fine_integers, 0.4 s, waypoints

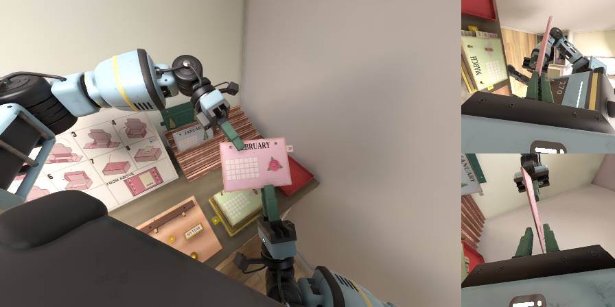R 400 19 197, 70 41 58, -51 -28 82, 22. L 452 110 261, -37 -78 -51, -50 -29 81, 3. Base. Head 22 47. Camera 200 30 515, 63 25 -73, 37 -93 0
40024,1872,19702,5551,9910,18992,2202,45189,10977,26133,19487,-7965,-639,284,0,0,0,3821,8201

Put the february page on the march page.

40289,2077,19940,5561,9924,18984,2,45218,10955,26052,19512,-7972,-630,0,-16,-14,2,3800,8198
